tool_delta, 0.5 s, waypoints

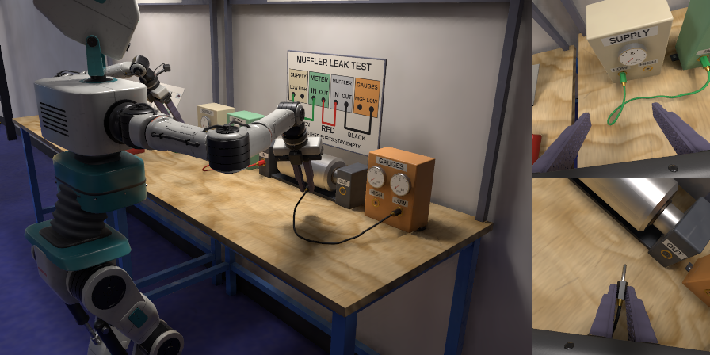R 120 491 1311, 22 91 36, 95 -12 -29, 16. L -370 418 1884, 35 84 41, 65 10 -76, 100. Base. Camera 585, 0 33 94, 100 0 0

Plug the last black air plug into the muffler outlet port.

R521548539475496545485 L500500500
